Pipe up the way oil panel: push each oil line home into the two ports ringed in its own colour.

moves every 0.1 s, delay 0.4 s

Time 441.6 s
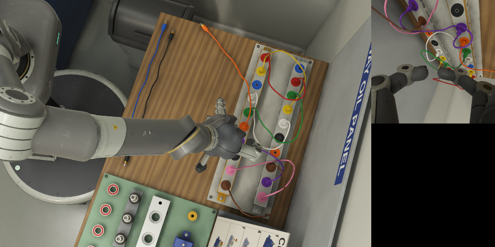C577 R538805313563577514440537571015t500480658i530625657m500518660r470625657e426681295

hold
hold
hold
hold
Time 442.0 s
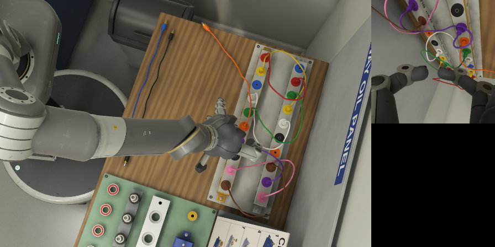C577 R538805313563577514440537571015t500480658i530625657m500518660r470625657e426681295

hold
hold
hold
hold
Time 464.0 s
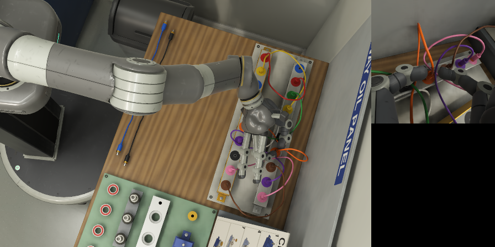C577 R564833309545559433430476432017t500478658i530624658m500518660r470624657e474720323

R504472532514500499500t500501500
R504470531515500498500t500501500
R504468530515500498500
R504467529514500499500
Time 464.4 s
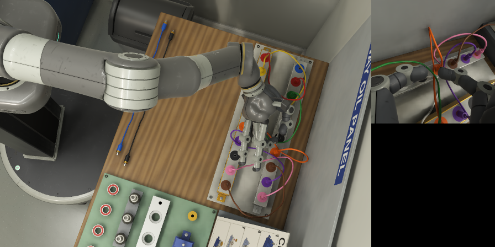C577 R565824321547567442430488429016t500479658i530625657m500518660r470624657e470711322

R504467528513500499500e488483494
R503468526510500499500e489486495
R503471523508499499500
R502478517506499500500
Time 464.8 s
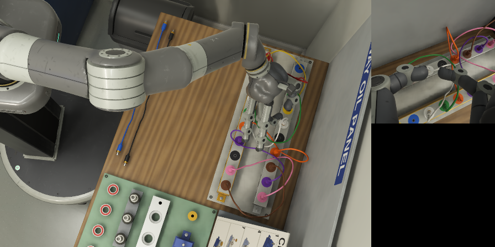C577 R567808337549578460430507429016t500480658i530624657m500518660r470624657e465701320

R502485511504500500500
R501494506
hold
R500500500
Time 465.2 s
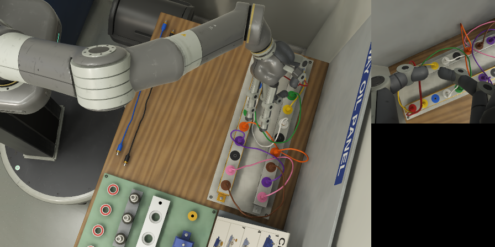C577 R568798346550581468430515430016t500480658i530624657m500518660r470624657e460695319

hold
hold
R499500500
R494501504502503502500
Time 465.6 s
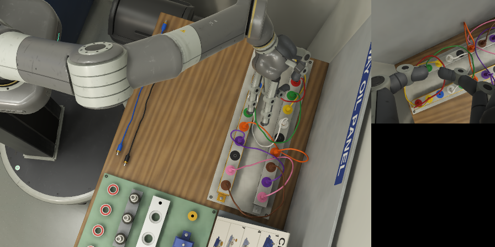C577 R568796347550581470430517430016t500480658i530624657m500518660r470624657e460695320

R488502509504506503500
R481503515505509505500
R475505519506512507500
R473506521508514507500e502498508
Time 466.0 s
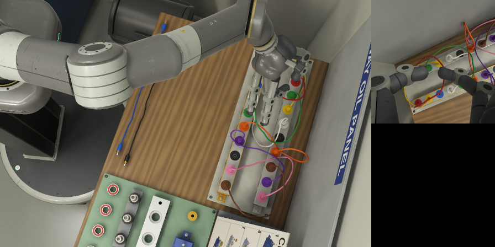C577 R566796349547583470428517433016t500480658i530624657m500518660r470624657e460694320

R472506521508514507500e502499506
R472506521508514508500
R472505522508514508500
R471507523508514508500
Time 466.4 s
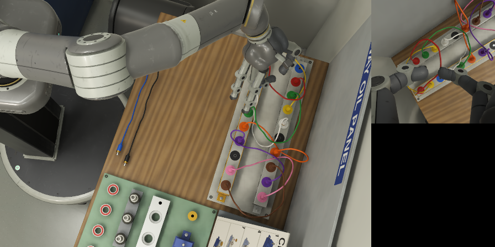C577 R555799357534589471415516450016t500480658i530624657m500518660r470624657e460692324

R469509523508514508500
R467512524509514508500
R465514526509514508500e502502501
R465515526508513508500e503503500
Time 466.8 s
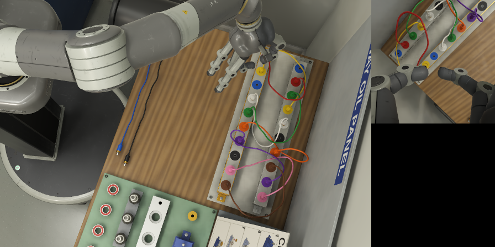C577 R542802367519596477405512471016t500480658i530624657m500518660r470624657e461691327

R464517526507512507500e503503501
R464519527507512507500
R464520527507512507500
R465519526507512507500
